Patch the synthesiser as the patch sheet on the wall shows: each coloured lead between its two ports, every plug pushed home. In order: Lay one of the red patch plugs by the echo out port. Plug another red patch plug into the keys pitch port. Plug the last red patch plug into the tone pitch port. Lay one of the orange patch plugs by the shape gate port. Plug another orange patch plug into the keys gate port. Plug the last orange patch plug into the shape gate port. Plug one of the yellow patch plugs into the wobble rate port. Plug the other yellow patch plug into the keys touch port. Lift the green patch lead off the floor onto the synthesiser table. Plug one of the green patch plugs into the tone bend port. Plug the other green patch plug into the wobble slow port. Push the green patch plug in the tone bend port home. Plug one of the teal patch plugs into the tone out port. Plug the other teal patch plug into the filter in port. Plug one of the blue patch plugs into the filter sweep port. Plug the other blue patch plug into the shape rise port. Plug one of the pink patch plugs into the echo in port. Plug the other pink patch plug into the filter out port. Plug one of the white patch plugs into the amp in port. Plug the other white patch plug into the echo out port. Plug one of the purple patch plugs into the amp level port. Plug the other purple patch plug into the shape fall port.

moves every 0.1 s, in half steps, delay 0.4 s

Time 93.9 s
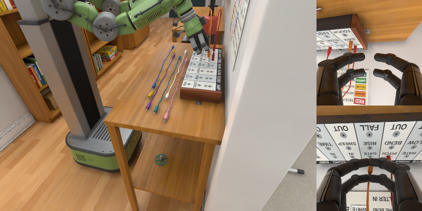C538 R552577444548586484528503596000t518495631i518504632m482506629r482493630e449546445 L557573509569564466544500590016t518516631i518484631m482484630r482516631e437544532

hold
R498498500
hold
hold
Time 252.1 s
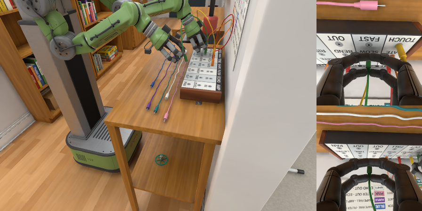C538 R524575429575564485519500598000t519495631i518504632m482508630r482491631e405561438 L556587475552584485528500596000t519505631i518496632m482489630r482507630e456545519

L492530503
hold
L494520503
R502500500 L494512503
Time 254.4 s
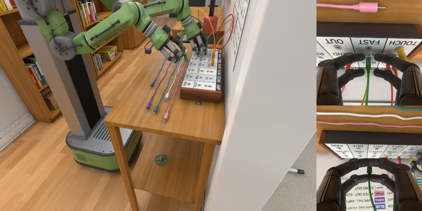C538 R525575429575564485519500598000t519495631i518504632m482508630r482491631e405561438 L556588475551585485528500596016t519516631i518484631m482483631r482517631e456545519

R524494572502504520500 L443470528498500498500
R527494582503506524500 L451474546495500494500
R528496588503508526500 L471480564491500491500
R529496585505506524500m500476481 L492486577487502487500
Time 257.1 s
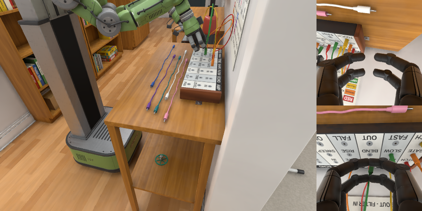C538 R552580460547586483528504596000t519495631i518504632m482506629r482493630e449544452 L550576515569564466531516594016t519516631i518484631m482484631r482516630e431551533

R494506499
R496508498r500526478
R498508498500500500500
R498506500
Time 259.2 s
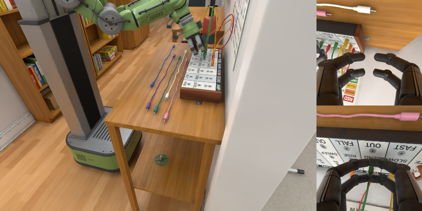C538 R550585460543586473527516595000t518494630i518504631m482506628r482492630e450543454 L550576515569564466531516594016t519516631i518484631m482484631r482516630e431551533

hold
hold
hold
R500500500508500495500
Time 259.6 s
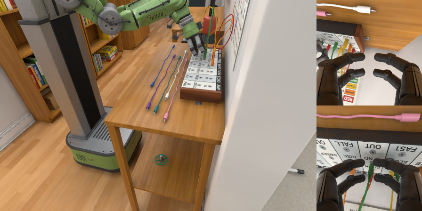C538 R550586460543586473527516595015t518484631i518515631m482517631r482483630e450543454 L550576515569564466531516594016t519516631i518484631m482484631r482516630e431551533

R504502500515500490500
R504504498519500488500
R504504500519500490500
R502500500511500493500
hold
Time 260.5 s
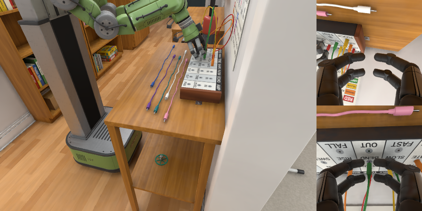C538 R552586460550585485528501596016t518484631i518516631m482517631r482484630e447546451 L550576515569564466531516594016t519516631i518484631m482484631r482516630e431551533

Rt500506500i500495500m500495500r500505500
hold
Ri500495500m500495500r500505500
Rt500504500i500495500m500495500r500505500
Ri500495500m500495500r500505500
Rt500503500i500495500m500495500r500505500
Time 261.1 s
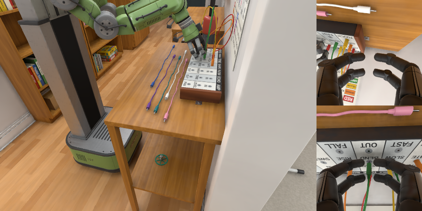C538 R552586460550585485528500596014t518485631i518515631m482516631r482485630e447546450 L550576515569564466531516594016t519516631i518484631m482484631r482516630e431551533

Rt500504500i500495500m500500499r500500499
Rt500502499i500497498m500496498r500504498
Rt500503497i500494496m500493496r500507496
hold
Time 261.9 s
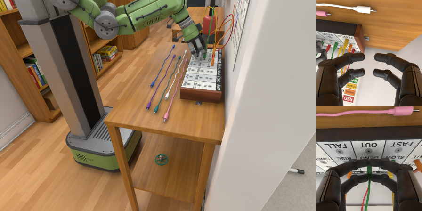C538 R552586460550585485528500596000t518493631i518506631m482509631r482491631e447546450 L550576515569564466531516594016t519516631i518484631m482484631r482516630e431551533

Rt500505497i500492495m500489494r500511494
hold
Rt500506496i500491494m500488493r500512493
Ri500490494m500487492r500513492
Rt500507496m500486492r500514492
Ri500489493m500485491r500515491
Rt500508495i500488492
Rm500484490r500516490
Rt500508494i500487491m500483489r500517489
R498504498t500509494i500486491r500518489
R498512498i500485490m500482488r500518488
R498520498t501510494m500481488r500519488
R498528498t501510493i500484489m500480487r500520487
R496532498t500511493r500520487
R494534499t500511492i500483488m500479486r500521486
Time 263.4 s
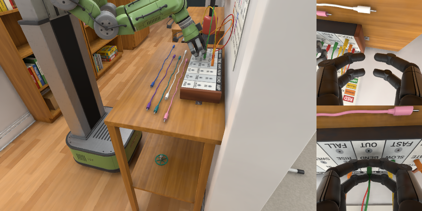C538 R552586460551585485528500596000t518494630i518505629m482509631r482491631e447546450 L550576515569564466531516594016t519516631i518484631m482484631r482516630e431551533

R496528498i500482487m500478485r500522485
R494528499t500512491i500481486
R494522497m500477485r500524485
R496514496t500513491i500480485m500477484r500524484
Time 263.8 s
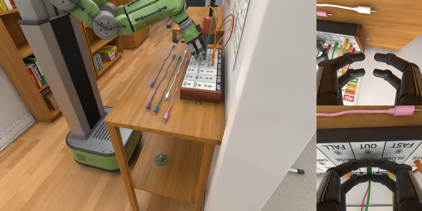C538 R552588461552584485528500596000t519495629i518505629m482509631r482491631e446547450 L549576515569564466531516594016t519516631i518484631m482484631r482516630e431551533

R498506496m500476484r500525484
R500500496t500513490i500479484m500475483r500525483
R500498496t500514490i500478483m500475482r500526482
Rt500514489m500474480r500526480
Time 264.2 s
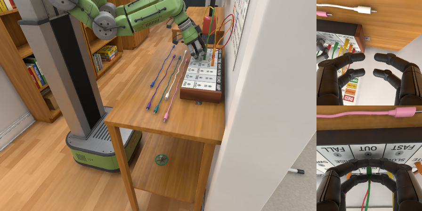C538 R552588461552584485528500596000t518495629i518505629m482509630r482490630e446547450 L549576515569564466531516594016t519516631i518484631m482484631r482516630e431551533

Rt500515489i500477482r500527480
Rt500515488i500476481m500473478r500527478
Rm500472478r500528478
Rt500513490i500479483m500475481r500525481
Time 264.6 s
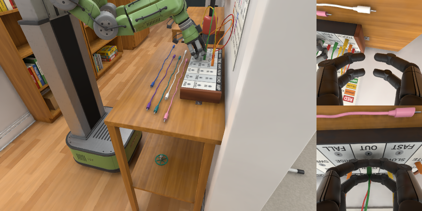C538 R552588460551585485528500596000t518495629i518505629m482509631r482491631e447547450 L550576515569564466531516594016t519516631i518484631m482484631r482516630e431551533

Rt500504495i500490492m500486490r500514490
Rt500493501i500505500m500501498r500499498
Rt500489502i500511502m500507500r500493500
Ri500511502m500508500r500492500
R498498500t500495501m500508501
Rm500503500r500497500
hold
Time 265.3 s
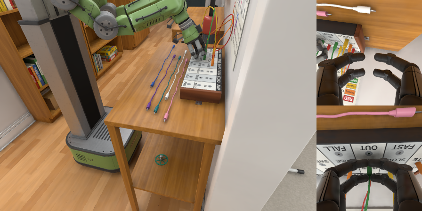C538 R552588460550585485528501596000t519491629i518506629m482510630r482491630e447547450 L550576515569564466531516594016t519516631i518484631m482484631r482516630e431551533

R494494501i500501500m500499500r500501500
R490486501
R480478504 L494500497506504503500
R465474508 L489502491519512508500
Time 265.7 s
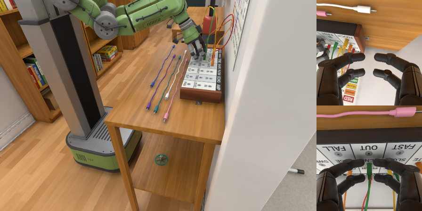C538 R552588460550585485528500596015t519484631i518515631m482517631r482483631e447547450 L550576515569564466531516594016t519516631i518484631m482484631r482516630e431551533

R449472508500498502500 L482504486532520515500
R434470507498496502500 L478504480542526520500
R429476492495488507500 L478504478551530525500
R432484467492478515500 L477504476555534526500
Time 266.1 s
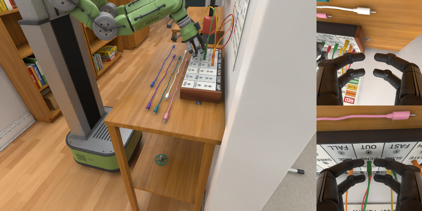C538 R549585461550585485528500596016t519484631i518516631m482516631r482484630e445547450 L549576514567567467533513593016t519516631i518484631m482484631r482516630e431551533

R441492440486468522500 L477504474555534526500
R447498417483458528500 L477504472555534526500
R451502405481452530500 L479502472553534526500
R455502400481450530500 L479502472553534526500
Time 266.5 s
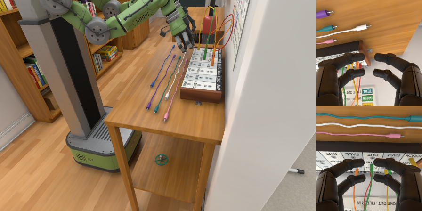C538 R535580461549586487521504598016t519484631i518516631m482516631r482484630e436552449 L544578511550584481551489585016t519516631i518484631m482484631r482516630e438548532

R455502400479450532500 L479502470555534524500
R455500402479450532500 L478502468555534524500
R457500402479450532500 L480504468553532526500
R459500402479450530500 L480504468553532524500
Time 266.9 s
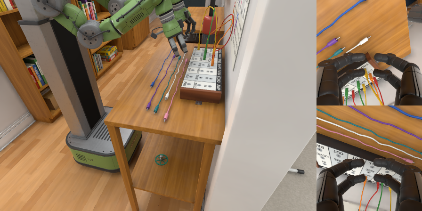C538 R524579443535593489487517598016t519484631i518516631m482516631r482484630e432553443 L539580506531595507574471560016t519516631i518484631m482484631r482516630e448543526

R459502402479450530500 L480506466555534524500
R459502404479450532500 L482506466553534524500
R461500404479450532500 L482504466553532524500
R462500406479450530500 L480506464553532524500
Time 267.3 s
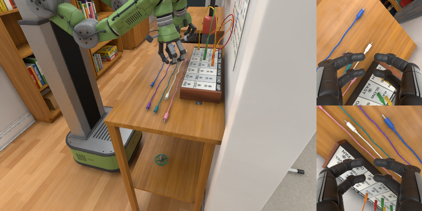C538 R515580422518597485448523582016t519484631i518516631m482516631r482484630e432550437 L535580500520590539591469526016t519516631i518484631m482484631r482516630e457539516

R462500408479452528500 L482506466549530523500
R462502412479452528500 L485506471540526518500
R468500423481456526500 L488504481528518513500
R473500439484466522500 L493502493
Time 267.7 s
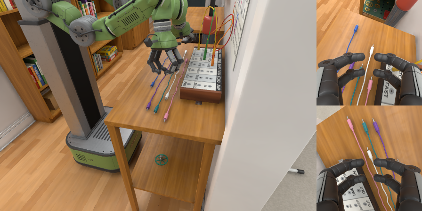C538 R506580401504597475417517554016t519484631i518516631m482516631r482484630e432546432 L531581493518571568598483491016t519516631i518484631m482484631r482516630e461535504

R482500462488478515500
R492500485495490507500 L498500502498502500500
R498498498
L498498502
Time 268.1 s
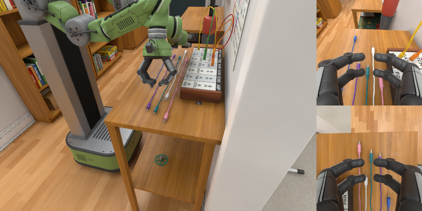C538 R498581383495592462402504521016t519484631i518516631m482516631r482484630e431544429 L529582488523553582596500473016t519516631i518484631m482484631r482516630e463533493

hold
hold
hold
R500498504 L499500506
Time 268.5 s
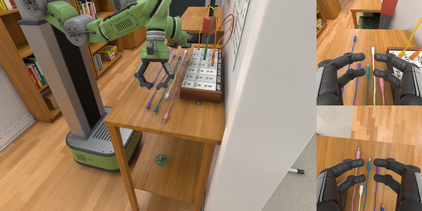C538 R497581379494591459401500514016t519484631i518516631m482516631r482484630e430544428 L529582488524553581596500472016t519516631i518484631m482484631r482516630e463533493

hold
R498498504
hold
hold
L494518505
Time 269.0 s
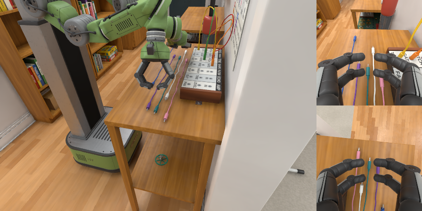C538 R497581379494591459401500514016t519484631i518516631m482516631r482484630e430544428 L529582488524553581596500472016t519516631i518484631m482484631r482516630e463533494

L490540505500498498500
L490552505
L490554505
L492548503500500500500
L496538502
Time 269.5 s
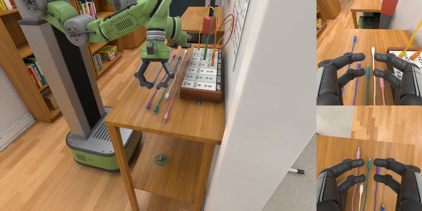C538 R497581379494591459401500514016t519484631i518516631m482516631r482484630e430544428 L528584489524553581596500472016t519516631i518484631m482484631r482516630e463534494

L498526502
L498516502
hold
L498502502
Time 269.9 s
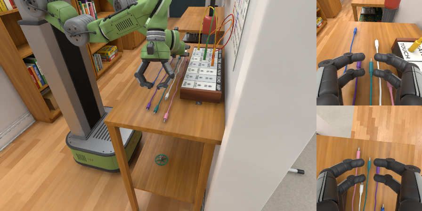C538 R497581379494591459401500514016t519484631i518516631m482516631r482484630e430544428 L527595489523552582596500473016t519516631i518484631m482484631r482516630e464536492

L498502502
hold
Lr500501501
hold
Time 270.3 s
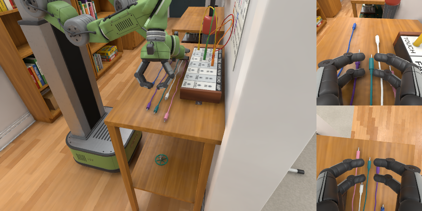C538 R497581379494591459401500514016t519484631i518516631m482516631r482484630e430544428 L527599489523552582596500473016t519516631i518484631m482484631r482515630e465536491

Lt500502500i500498500m500497500r500504501
L496500502t500508500i500492500m500491500r500510501
L494500503t500513501i500487500m500483499r500518500
L492500505m500483499r500517499
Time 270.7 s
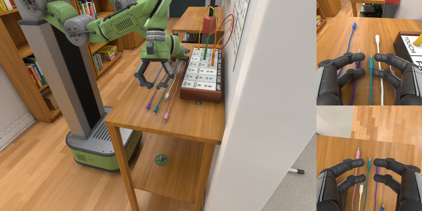C538 R497581379494591459401500514016t519484631i518516631m482516631r482484630e430544428 L527599489523553582596499473016t519516631i518484631m482484631r482515630e464536491

L490498505m500486499r500514499
L492498503e494506505
L492498503t500500499r500501500e496506502
L492498505m500504501r500495500e496504502
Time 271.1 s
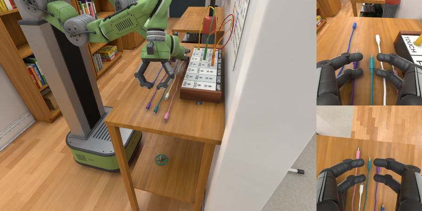C538 R497581379494591459401500514016t519484631i518516631m482516631r482484630e430544428 L526599489523553582596500473030t519524631i518478631m482477630r482523631e464536491

L492498505m500506501r500493500e498502502
L492500505m500506501e498504502
L492498503m500504500
L494488503m500503500
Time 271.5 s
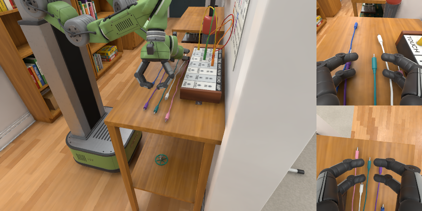C538 R497581379494591459401500514016t519484631i518516631m482516631r482484630e430545428 L525599490523553582596500473042t519530631i518471631m482464629r482536630e463538493

L498480502
L498484502m500501500
hold
hold
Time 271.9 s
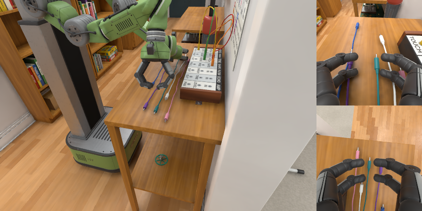C538 R497581379494591459401500514016t519484631i518516631m482516631r482484630e430544428 L524599490523553582596500473042t519529631i518471631m482470630r482530630e461539493

hold
hold
hold
hold
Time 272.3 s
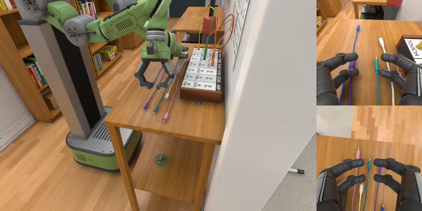C538 R497581379494591459401500514016t519484631i518516631m482516631r482484630e430544428 L523597490523553582596500473042t519529631i518471631m482471630r482530630e461539494

hold
hold
hold
hold
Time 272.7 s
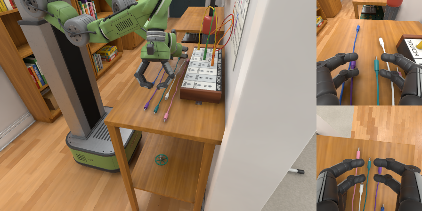C538 R497581379494591459401500514016t519484631i518516631m482516631r482484630e430544428 L523597490523553582596500473042t519529631i518471631m482471630r482530630e461539494

hold
hold
hold
hold
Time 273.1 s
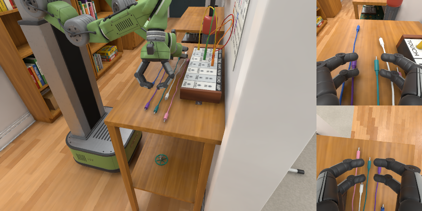C538 R497581379494591459401500514016t519484631i518516631m482516631r482484630e430544428 L523597490523553582596500473042t519529631i518471631m482471630r482530630e461539494

hold
hold
hold
hold
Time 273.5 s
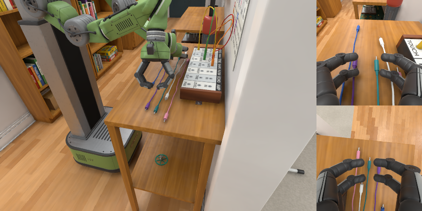C538 R497581379494591459401500514016t519484631i518516631m482516631r482484630e430544428 L523597490523553582596500473042t519529631i518471631m482471630r482530630e461539494

hold
hold
hold
hold
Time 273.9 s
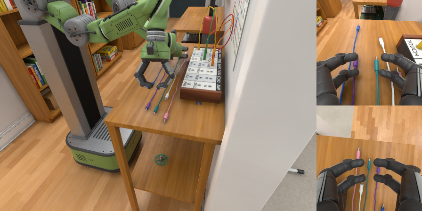C538 R497581379494591459401500514016t519484631i518516631m482516631r482484630e430544428 L523597490523553582596500473042t519529631i518471631m482471630r482530630e461539494

hold
Lt500499500i500501500
Lt500494500i500506500m500506500r500494500
Lt500488500i500512500m500511500r500489500
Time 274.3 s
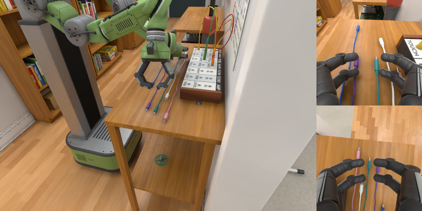C538 R497581379494591459401500514016t519484631i518516631m482516631r482484630e430544428 L523597490523553582596500473042t519529631i518471631m482471630r482530630e461539494

Lt500489500i500512500m500512500r500488500
Li500505500m500505500r500495500
Lt500499500i500504500m500504500r500495500
Lt500502500
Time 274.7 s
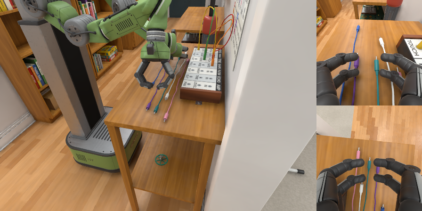C538 R497581379494591459401500514016t519484631i518516631m482516631r482484630e430544428 L523597490523553582596500473039t519528631i518472631m482472630r482529630e461539494

Lt500499500
Lt500500499i500503498m500503499r500498499
Lt500496498i500508496m500508497r500493497
Lt500499499i500502499m500502499r500498499
